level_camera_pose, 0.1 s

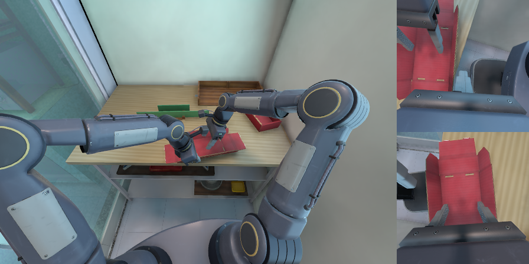R 39 560 450, -37 93 -8, -21 0 98, 70. L -5 538 333, 37 93 8, 21 1 -98, 0. Base. Camera 608, 0 74 67, 100 0 0
R510640363463593492479500598070 L499634333537593508521501402000 B500500500

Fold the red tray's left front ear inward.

R510646362463593492479500598070 L490638331528596506521500402000
